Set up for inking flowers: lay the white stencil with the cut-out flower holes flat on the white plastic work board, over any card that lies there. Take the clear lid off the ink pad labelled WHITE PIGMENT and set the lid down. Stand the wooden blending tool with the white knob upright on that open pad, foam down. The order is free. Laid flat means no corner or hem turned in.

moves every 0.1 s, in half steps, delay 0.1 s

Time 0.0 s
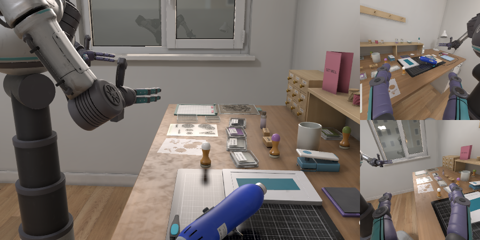C516 R476533415519507598598508480083t500450596i508549597m492549597e437483378 L432527528572507431431495428083t500550596i508451597m492451597e358489563

hold
L497496515506496506500
L491490541513490516500
L487488560518486524500
L487486564520486528500
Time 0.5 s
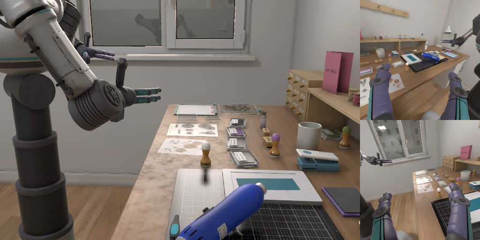C516 R476533415519507598598508480083t500450596i508549597m492549597e437484378 L431526534574517435435495424083t500550596i508451597m492451597e355487562

L487486564521486527500
L488486566521484527500
L488486566520484528500
L485484565520484528500
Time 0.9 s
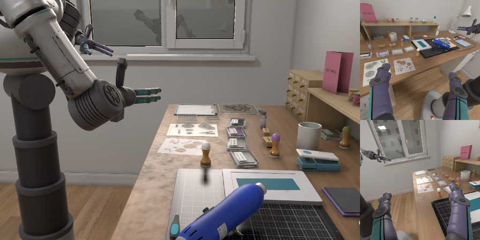C516 R476533415519507598598508480083t500450596i508549597m492549597e437484378 L428524548575542448445495417083t500550596i508451597m492451597e353475557

L485484565521486525500
L488486566521486525500
L490488558521486525500
L491490550517488523500
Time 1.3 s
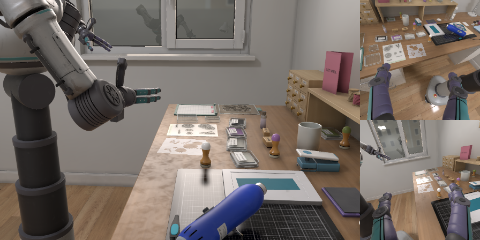C516 R476533415519507598598508480083t500450596i508549597m492549597e437484378 L425521564568565466457498410083t500550596i508451597m492451597e359461550

L493492533510492515500
hold
L499498503
hold
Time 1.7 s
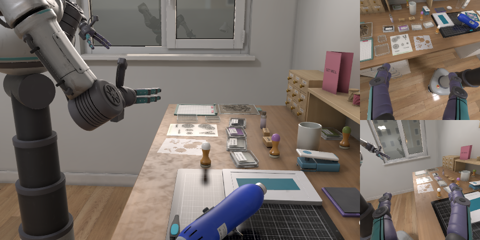C516 R476533415519507598598508480083t500450596i508549597m492549597e437484378 L424520568565571472460500408083t500550596i508451597m492451597e362459549

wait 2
R500502504500496500500
R499508512501492497500
R501514518502486495500
R501518527501480493500
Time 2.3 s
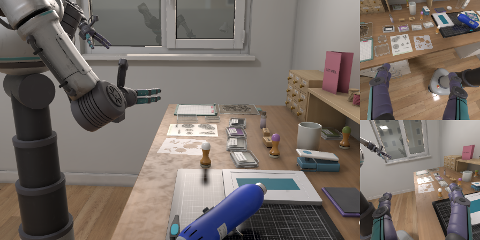C516 R476533416517507598598507483083t500450596i508549597m492549597e438484378 L424520568565571472460500408083t500550596i508451597m492451597e362459549

R500522534501474490500
R500526541502468487500
R498528547502464483500
R496530552503458480500
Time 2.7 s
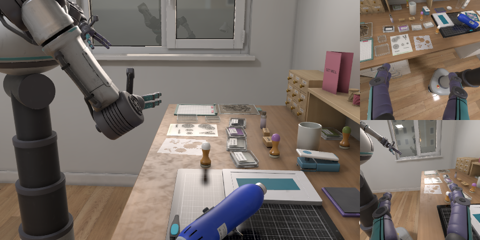C516 R476538423498505600600500502083t500450596i508549597m492549597e446490378 L424520568565571472460500408083t500550596i508451597m492451597e362459549

R496530559503452476500 L500500500
R496530564504448470500
R495530566505444468500
R495530566508440464500
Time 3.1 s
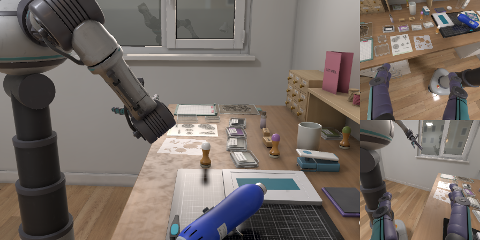C516 R474545435465506593592481536083t500450596i508549597m492549597e460497382 L424520568565571472460500408083t500550596i508451597m492451597e362459549

R495528566509436459500
R498524567511432453500
R502520567511430449500e572510575
R508518566513428445500e567498586
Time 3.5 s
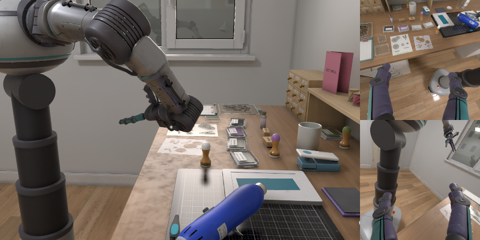C516 R473551450428517568555454570083t500450596i508549597m492549597e476504394 L424520568565571472460500408083t500550596i508451597m492451597e362459549

R517514566514424442500e562484598
R522510565513422440500e553474606
R527502567512424439500e540464608 Le500500500
R531498570507430442500e526460607
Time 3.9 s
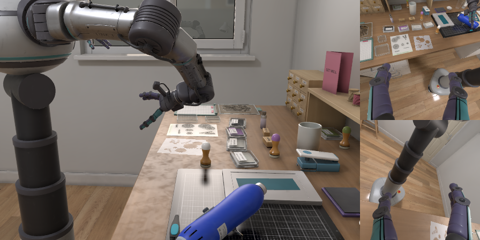C516 R477555465416552519478437574083t500450596i508549597m492549597e491499421 L424520568565571472460500408083t500550596i508451597m492451597e362459549

R530498577499442444500e513454611
R526496581493456445500
R521494584493464445500
R515492585495468444500
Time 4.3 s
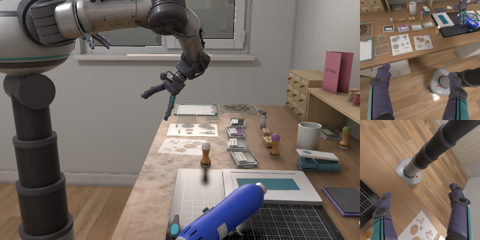C516 R483555479439579490432455557083t500450596i508549597m492549597e492491439 L424520568565571472460500408083t500550596i508451597m492451597e362459549

R510486586498472446500
R506482586502474449500e459460588
R499480582503474451500e452462583
R495478578505474454500e449468573
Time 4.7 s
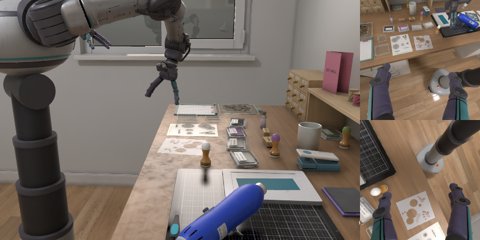C516 R486553498479596480409488540083t500450596i508549597m492549597e486483460 L424520568565571472460500408083t500550596i508451597m492451597e362459549

R491476575507474458500e448474563
R488476570509476461500e445478555
R484478563509478466500
R482480555509480470500
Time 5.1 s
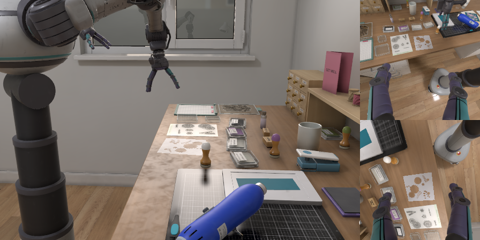C516 R485548514515598483404518522083t500450596i508549597m492549597e474477474 L424520568565571472460500408083t500550596i508451597m492451597e362459549

R482482546509482475500
R483486539506484478500
R485488531507488483500
R487490523505490488500 L500500500
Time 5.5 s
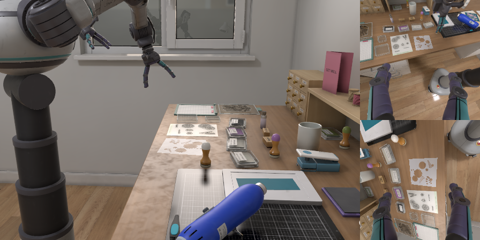C516 R481544525535593493407536510083t500450596i508549597m492549597e465475481 L424520568565571472460500408083t500550596i508451597m492451597e362459549

R491494516502494492500
hold
hold
hold
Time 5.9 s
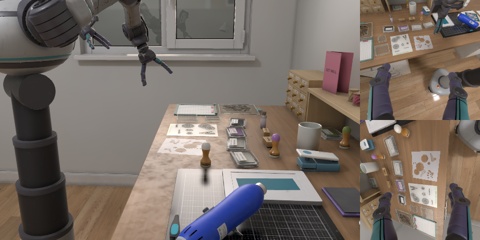C516 R479543529542591497409542507083t500450596i508549597m492549597e461475483 L424520569565571472460500408083t500550596i508451597m492451597e362459549

R500498500500498500500
hold
R499504498 L500504500
R499514498e496510502 L500514500e504510498
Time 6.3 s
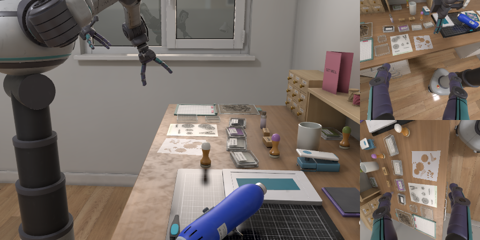C516 R479543529542591497409542506083t500450596i508549597m492549597e461475483 L424520569565571472460500408083t500550596i508451597m492451597e362459549

R500526500e496524502 L499524498e503524496
R500536500e498536501 L499534498e499536498
R500544500e501542502 L500544500e499542503
R500548500e499544503 L500548500e500544504
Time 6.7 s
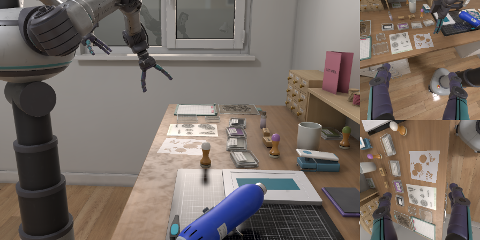C516 R479549529542591497409542506083t500450596i508549597m492549597e461479483 L424526568565571472460500408083t500550596i508451597m492451597e362464549

R500546500e499544503 L500546500e501542502
R499542498e500542500 L500542500e500542500
R499540498e502540499 L500540500e499542498
R500540500e500542500 L499540498e499540498
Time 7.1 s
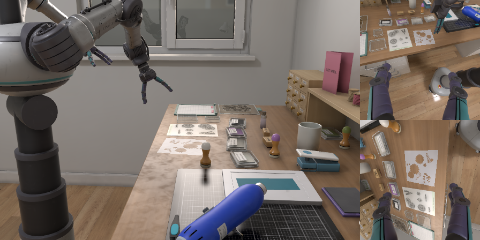C516 R479559529542591497409542506083t500450596i508549597m492549597e461489484 L424536569565571472460500408083t500550596i508451597m492451597e363473550

R500540500e500542500 L499542498e500540500
R500538500e500540500 L500538500e500540500
R499540498e500540500 L500538500e500540500
R499542498e500540500 L500540500e500540500
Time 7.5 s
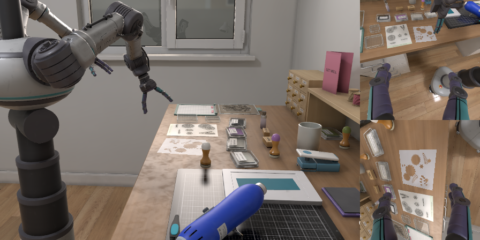C516 R479568529542591497409542506083t500450596i508549597m492549597e461498484 L424545569565571472460500408083t500550596i508451597m492451597e363482550

R500538500e500540500 L500538500e499540498
R500538500e500542500 L500540500e499542498
R500542500e500542500 L499542498e499542498
R500542500e500542500 L499542498e500540500
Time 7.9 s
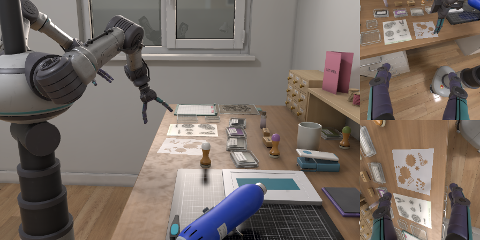C516 R479577529542591497409542506083t500450596i508549597m492549597e461507484 L424554569565571472460500408083t500550596i508451597m492451597e362491549

R500540500e500540500 L500540500e500540500
R499538498e500540500 L500538500e500540500
R499536498e499538498 L502536499e499538498
R500528500e500534496 L500528500e499534494
